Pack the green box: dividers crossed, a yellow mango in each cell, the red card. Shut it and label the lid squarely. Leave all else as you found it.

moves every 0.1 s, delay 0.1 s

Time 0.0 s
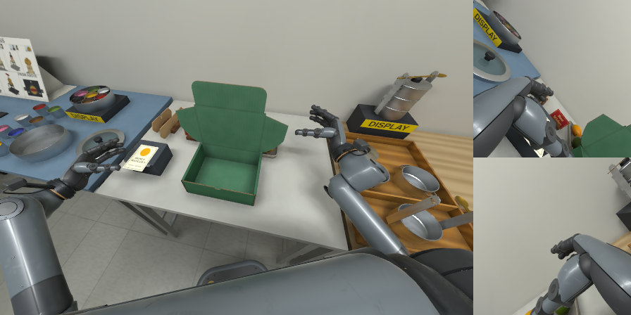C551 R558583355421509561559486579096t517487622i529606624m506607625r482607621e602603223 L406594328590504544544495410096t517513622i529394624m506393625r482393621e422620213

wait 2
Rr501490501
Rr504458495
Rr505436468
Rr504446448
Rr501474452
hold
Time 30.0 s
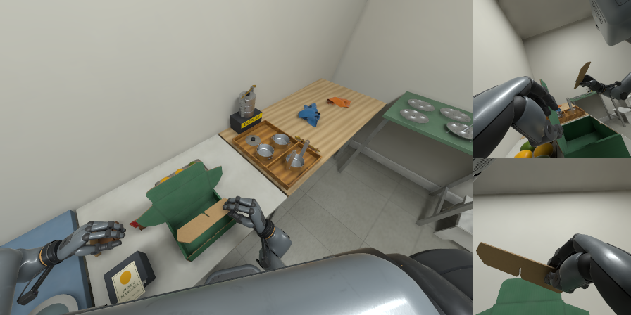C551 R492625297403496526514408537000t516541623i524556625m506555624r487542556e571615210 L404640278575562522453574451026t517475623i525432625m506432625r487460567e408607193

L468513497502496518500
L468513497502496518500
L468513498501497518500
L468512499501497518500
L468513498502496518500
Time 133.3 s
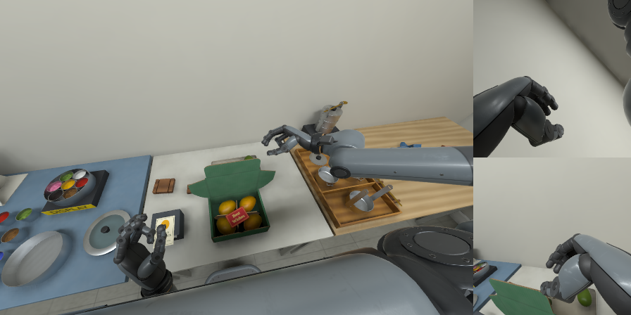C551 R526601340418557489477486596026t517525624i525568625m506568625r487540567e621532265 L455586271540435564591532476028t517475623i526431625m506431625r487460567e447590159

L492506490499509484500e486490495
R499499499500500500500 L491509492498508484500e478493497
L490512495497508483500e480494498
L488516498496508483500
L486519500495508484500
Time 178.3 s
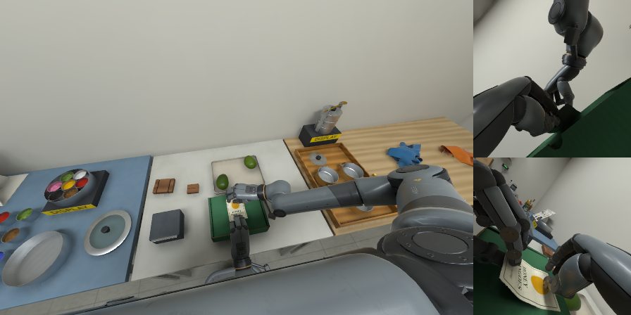C551 R494667321451587508415450513009t517536622i525561624m506562625r487540567e603580293 L503665302481546587504589454000t516460624i524445624m506446625r486458556e435624231

L500498501t500502500i500497500m500497500
Rt499489503 Lt500507500i501494500m500493500r500501502
Rt498489503 L500499500t500509500i501494500m500493500r500501505
Rt498488503 L500499499t500510499m500494500r500502506
L500499495t500507499r500502506
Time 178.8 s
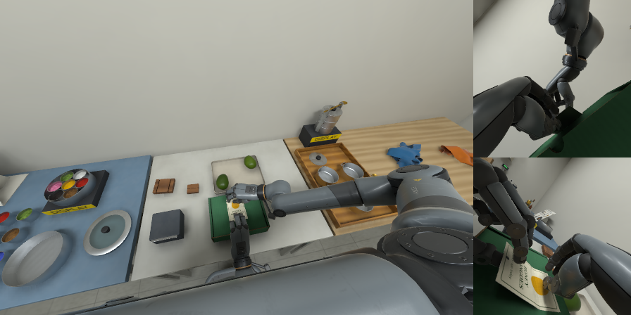C551 R494667321450586508415450513010t517535623i525561624m506562625r487540567e603580293 L503664302481546587504589454011t517467624i525439624m506440624r487459558e435624231

Rt498488502 L501499491t501504499r500501505
Rt497487502 L504499486i500499500r500500504
L505498482
Rt495487502 L506498479t500499500
Rt495486501 L505498478t499498500
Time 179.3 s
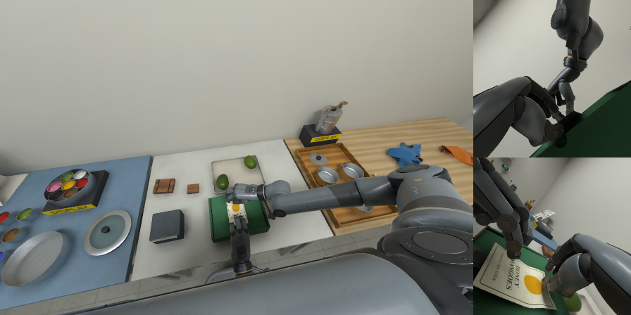C551 R494667321450586508415450514011t519534624i525561624m506562625r487540567e603580292 L503664298480546587504589454021t518474623i525437624m506437624r487460566e435624229

L503499486t499497500
Rt496486501 L501500496t499497500
Lt500497500
Rt497486502
Lt500498500
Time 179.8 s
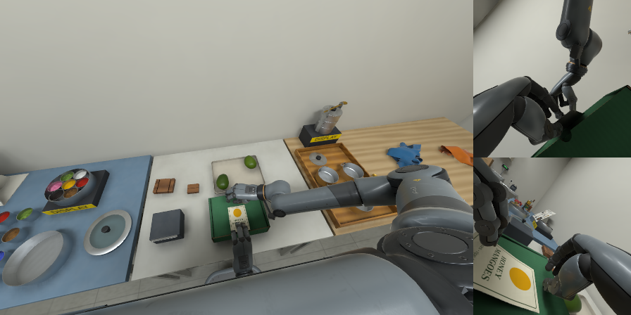C551 R494667321450586508415450513012t517533623i525561624m506562625r487540567e603580293 L505664292481546587504589454018t517471623i525436624m506437624r487460566e436624227

hold
hold
Rt497486503 L500501502
Lt500500501
hold
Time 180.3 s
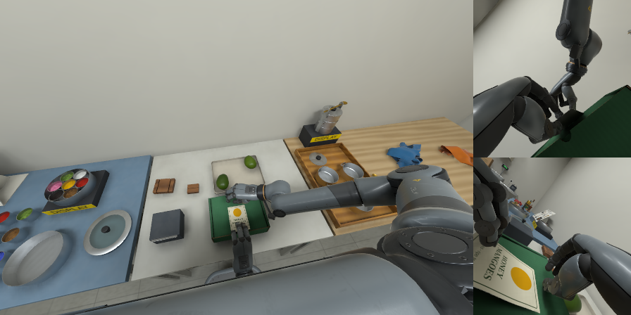C551 R494667321450586508415450513012t517533623i525561624m506562625r487540567e603580293 L505664292481546587504589454016t517469623i525436624m506437624r487460566e436624227

L501500501
Rt497485502
L500500501t500501500
hold
Lt500498499i500503500m500505500
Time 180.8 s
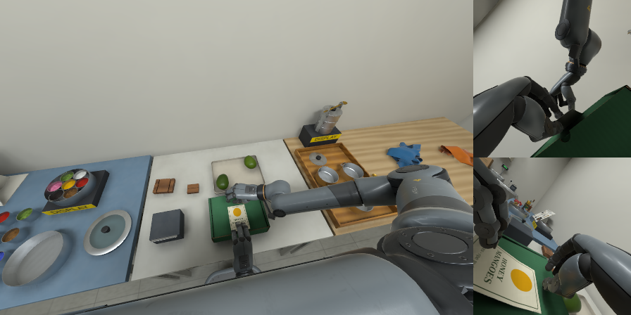C551 R494667321450586508415449513012t517533624i525561624m506562625r487540567e603580293 L505664293481546587504589454016t517469624i525436624m506437624r487460566e436624227

hold
Rt497484501 Lt500499499i500503500
Li500504500m500505500
Lt500501500m500505500
Lt500502500i500504500m500505500
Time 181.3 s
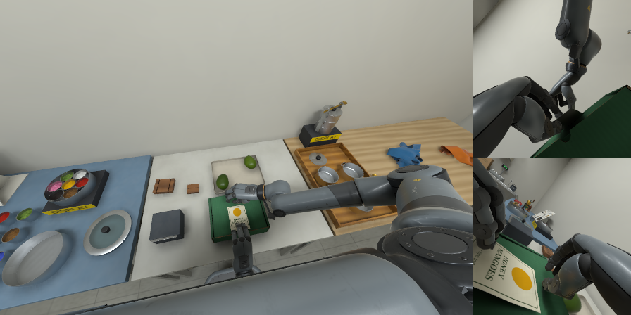C551 R494667321450586508415449513013t517532623i525561624m506562625r487540567e603580293 L505664293481546587504589454011t517468623i525440624m506442624r487460566e436624227

Li500504500m500505500
Li500504500
Li500504500
Li500504500
Lt501497500i500500499m500502499
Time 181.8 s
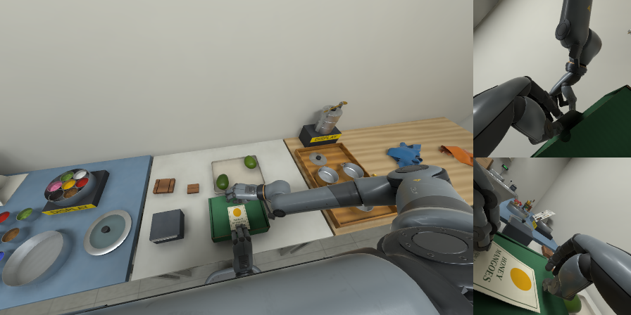C551 R494667321450586508415449513013t517532623i525561624m506562625r487540567e603580293 L505664293481546587504589454006t517470623i524446624m506449625r487460566e436624227

Rt497485502 Lt501493499i500501499m500503498r500500497
Lt501492498i500501499m500503498
Lt500493499i500502500m500503499r500500497
Rt497486502 Lr500500497
Li500502499m500503499r500500497
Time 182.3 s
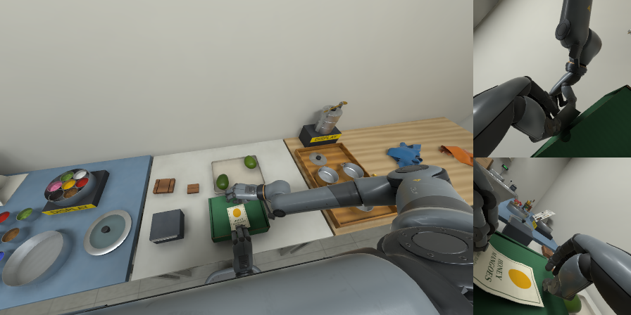C551 R494667321450586508415449513013t517532623i525561624m506562625r487540567e603580293 L505664293481546587504589454000t517464622i524448624m506451623r487460563e436624227

R503502501 Lt501495499i500503499m500504499
R503494500e503493501 Li500504499r500500497
R503488500t497488502e505490500
R501483500t498494501e507490498 Lt500494498r500499497
R505482500499500497500t501508499e510489495 L500495501m500504498
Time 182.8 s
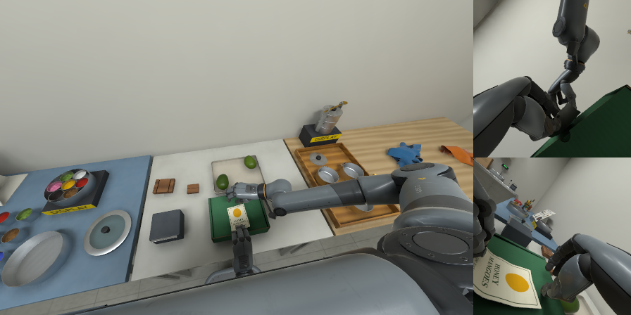C551 R495664321451587508414450514025t514520625i525561624m506562625r487540567e604578292 L505664292481546587504588454000t517464623i524449624m506453624r487460559e436624226

R514485500497500491500t503512498e513487491 L499487502
R525487500497500486500t503511498e517485485 L499482504r500499499e491498506
R534489500497501485500e519482482 L499481505m500503499
R539491500498502485500t501503500e518478483 L499481505r500499499
R538491499498502485500e515474487 L499482506
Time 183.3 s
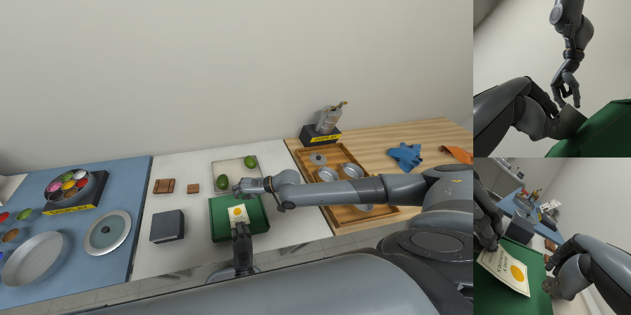C551 R506657321467594505407467516014t517531623i525561624m506562625r487540567e612571286 L505657294481546587504588453000t517464623i524449624m506453624r487458557e432624228

R533495497498502486500e511481488 L498483509501500499500
R526503494497501487500 L497485513501500498500
R517507494497500491500 L495488516500500497500
R507504497499500496500 L494490520500499496500
L496493517
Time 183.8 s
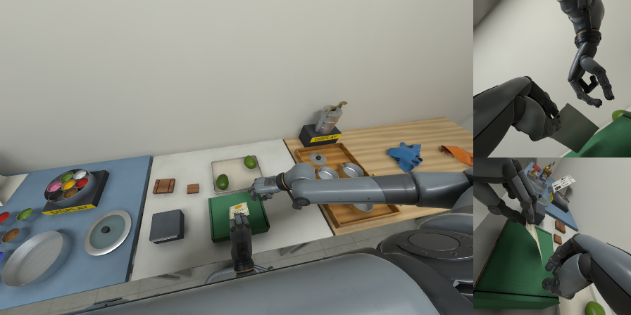C551 R522656320490600502402490519013t517532624i525561624m506562625r487540567e617562281 L503648300482547587506588454000t517464623i524449624m506453624r486458556e428623231

L499496508501500498500
hold
hold
hold
hold
